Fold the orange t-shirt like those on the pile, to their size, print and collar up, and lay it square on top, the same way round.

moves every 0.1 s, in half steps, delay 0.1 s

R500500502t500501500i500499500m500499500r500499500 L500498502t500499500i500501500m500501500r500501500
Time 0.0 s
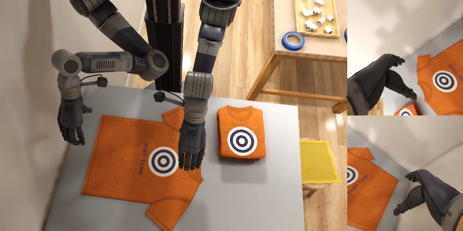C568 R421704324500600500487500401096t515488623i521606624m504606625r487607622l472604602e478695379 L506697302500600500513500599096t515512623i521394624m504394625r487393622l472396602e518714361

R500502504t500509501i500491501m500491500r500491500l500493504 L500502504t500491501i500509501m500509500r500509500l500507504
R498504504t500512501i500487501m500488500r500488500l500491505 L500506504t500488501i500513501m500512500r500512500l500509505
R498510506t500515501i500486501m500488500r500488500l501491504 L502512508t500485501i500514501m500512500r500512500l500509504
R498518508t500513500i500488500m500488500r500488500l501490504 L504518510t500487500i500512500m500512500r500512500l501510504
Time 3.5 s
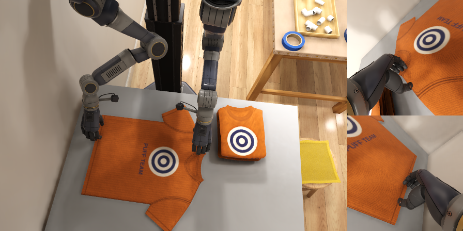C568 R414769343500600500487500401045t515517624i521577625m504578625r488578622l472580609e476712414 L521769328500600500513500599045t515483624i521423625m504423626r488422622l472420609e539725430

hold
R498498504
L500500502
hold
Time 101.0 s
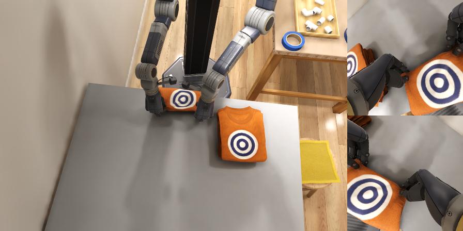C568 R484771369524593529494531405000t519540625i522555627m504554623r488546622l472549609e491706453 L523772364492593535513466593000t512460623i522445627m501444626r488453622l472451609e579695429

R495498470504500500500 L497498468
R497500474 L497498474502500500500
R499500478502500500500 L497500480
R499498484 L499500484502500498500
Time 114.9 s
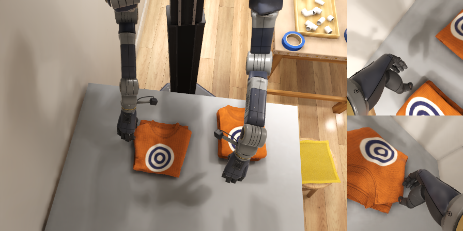C568 R452771341500600500481500402035t515522624i521572625m504572625r487572622l472574609e451695441 L547750301508597522539477589046t515483624i521423626m504422625r488422622l473421609e575703387

R500502500500504500500 L444488538492522504500
R500502502 L446490540494520504500
R500502502500502500500 L450492538494518502500
R500502500500504500500 L459494532494514502500
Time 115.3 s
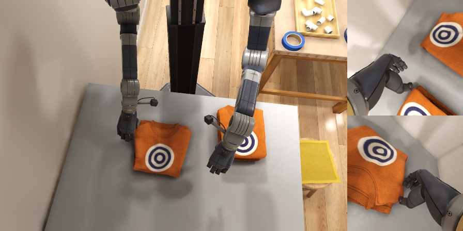C568 R452772341500600500478500402035t515522624i521572625m504572625r487572622l472574609e452696441 L535748309509598515553483583046t515483624i521423626m504422625r488422622l473421609e573705393

R500502500 L467498527496512502500
L479500521498508502500
L487498513498504502500
hold
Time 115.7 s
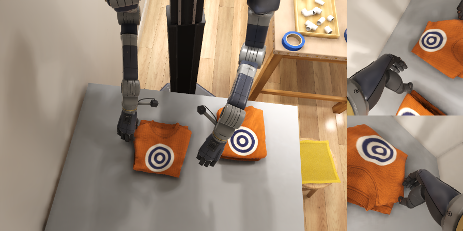C568 R452772341500600500477500403035t515522624i521572625m504572625r487572622l472574609e452696441 L528747313509599511560486579046t515483624i521423626m504422625r488422622l473421609e572705397

L498500502500502500500
L500500502
hold
hold
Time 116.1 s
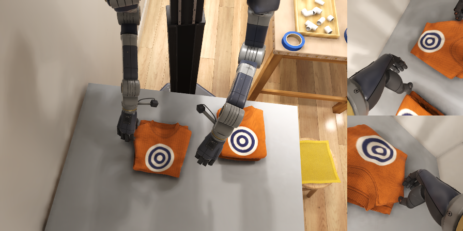C568 R452772341500600500477500403035t515522624i521572625m504572625r487572622l472574609e452696441 L528747314509599511561486578046t515483624i521423626m504422625r488422622l473421609e572705397

hold
R500500502
R500502502
R502504502
hold
R500502502
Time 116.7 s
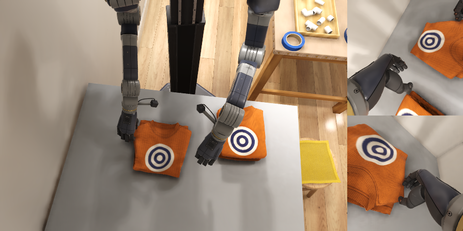C568 R452773341500600500477500403035t515522624i521572625m504572625r487572622l472574609e452696441 L528747314509599511560486578046t515483624i521423626m504422625r488422622l473421609e572705397

hold
R500502502
hold
R500504502
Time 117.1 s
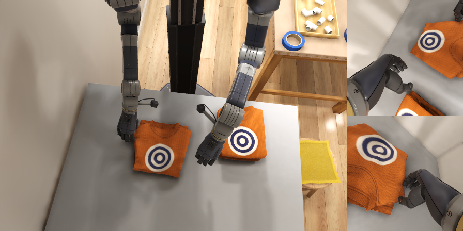C568 R452773341500600500477500403035t515522624i521572625m504572625r487572622l472574609e452696441 L528747314509599511560486578046t515483624i521423626m504422625r488422622l473421609e572705397

Ri500499500
R500502502
hold
R500504502i500500501
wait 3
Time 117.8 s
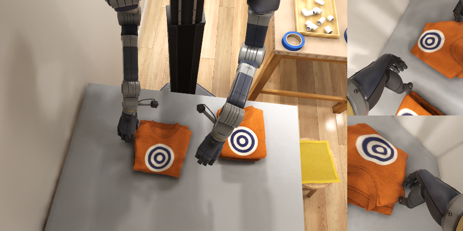C568 R452774341500600500477500403034t515522624i521570626m504572625r487572622l472574609e453696440 L528747314509599511560486578046t515483624i521423626m504422625r488422622l473421609e572705397

R500506504i501502500
hold
R500504504
hold
Ri500502500
hold
Ri500503500
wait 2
Rt500505500i500497501m500495500r500494500l500495500
R500506502
Ri500496500m500495500r500494500l500495500
